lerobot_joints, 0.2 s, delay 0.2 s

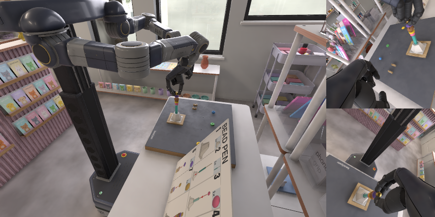R joints 1 88 -92 58 113 -100 -116, 453 21 190, 18 -2 -98, -98 9 -18, 8, tips 15 36 124, 24 59 125, 6 59 125, -10 41 59, -21 41 53. L joints 75 88 -103 112 81 -42 3, 447 234 166, 0 0 -100, -82 57 0, 18, tips 17 -24 106, 17 -70 108, 6 -43 74, -10 -40 66, -22 -39 60. Torso joints 697. Base. Camera 602 -642 577, -26 78 -58, 96 29 -4
{"right_j1.pos": 0.8, "right_j2.pos": 88.1, "right_j3.pos": -91.5, "right_j4.pos": 57.8, "right_j5.pos": 112.9, "right_j6.pos": -100.2, "right_j7.pos": -116.1, "right_grip.pos": 9, "right_thumb_x.pos": 14.5, "right_thumb_y.pos": 35.7, "right_thumb_z.pos": 124.1, "right_index_x.pos": 23.8, "right_index_y.pos": 59.2, "right_index_z.pos": 124.9, "right_middle_x.pos": 6.4, "right_middle_y.pos": 59.1, "right_middle_z.pos": 125.0, "right_ring_x.pos": -9.6, "right_ring_y.pos": 40.8, "right_ring_z.pos": 58.8, "right_little_x.pos": -21.4, "right_little_y.pos": 40.9, "right_little_z.pos": 53.0, "left_j1.pos": 75.3, "left_j2.pos": 87.5, "left_j3.pos": -102.6, "left_j4.pos": 111.7, "left_j5.pos": 81.0, "left_j6.pos": -42.3, "left_j7.pos": 3.4, "left_grip.pos": 19, "left_thumb_x.pos": 16.7, "left_thumb_y.pos": -23.9, "left_thumb_z.pos": 106.3, "left_index_x.pos": 16.9, "left_index_y.pos": -70.1, "left_index_z.pos": 107.7, "left_middle_x.pos": 6.3, "left_middle_y.pos": -43.3, "left_middle_z.pos": 73.9, "left_ring_x.pos": -9.6, "left_ring_y.pos": -40.5, "left_ring_z.pos": 65.9, "left_little_x.pos": -21.5, "left_little_y.pos": -39.3, "left_little_z.pos": 59.6, "t1.pos": 696.7, "forward.pos": 0.0, "left.pos": 0.0, "turn_left.pos": 0.0}

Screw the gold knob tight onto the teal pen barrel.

{"right_j1.pos": 15.1, "right_j2.pos": 87.5, "right_j3.pos": -91.5, "right_j4.pos": 74.4, "right_j5.pos": 112.1, "right_j6.pos": -75.3, "right_j7.pos": -65.1, "right_grip.pos": 0, "right_thumb_x.pos": 16.1, "right_thumb_y.pos": 42.2, "right_thumb_z.pos": 122.1, "right_index_x.pos": 23.5, "right_index_y.pos": 56.8, "right_index_z.pos": 124.2, "right_middle_x.pos": 6.4, "right_middle_y.pos": 55.1, "right_middle_z.pos": 124.0, "right_ring_x.pos": -10.1, "right_ring_y.pos": 42.1, "right_ring_z.pos": 56.8, "right_little_x.pos": -21.5, "right_little_y.pos": 41.3, "right_little_z.pos": 51.6, "left_j1.pos": 75.3, "left_j2.pos": 87.2, "left_j3.pos": -102.9, "left_j4.pos": 111.5, "left_j5.pos": 80.7, "left_j6.pos": -42.0, "left_j7.pos": 3.3, "left_grip.pos": 19, "left_thumb_x.pos": 16.5, "left_thumb_y.pos": -24.3, "left_thumb_z.pos": 106.3, "left_index_x.pos": 17.0, "left_index_y.pos": -70.1, "left_index_z.pos": 107.7, "left_middle_x.pos": 6.3, "left_middle_y.pos": -43.4, "left_middle_z.pos": 73.3, "left_ring_x.pos": -9.6, "left_ring_y.pos": -40.5, "left_ring_z.pos": 65.3, "left_little_x.pos": -21.4, "left_little_y.pos": -39.3, "left_little_z.pos": 59.6, "t1.pos": 699.0, "forward.pos": 0.0, "left.pos": 0.0, "turn_left.pos": 0.0}
